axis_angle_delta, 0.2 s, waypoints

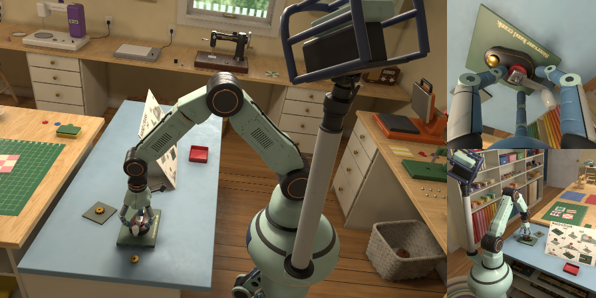R 473 151 69, -1 -1 -100, -29 96 0, 55, tips 0 -36 147, 30 18 147, -31 17 147. Base. Camera 76 924 958, 15 -82 -55, -96 -25 12

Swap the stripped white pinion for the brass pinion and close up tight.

position: 0.0 0.0 -0.3; rotation: 0.36 -0.93 -0.01 0.1; gripper: 4.6; thumb: 0.0 0.5 0.0; index: -0.4 -0.3 0.0; middle: 0.5 -0.2 0.0
base: 0.0 0.0 0.0
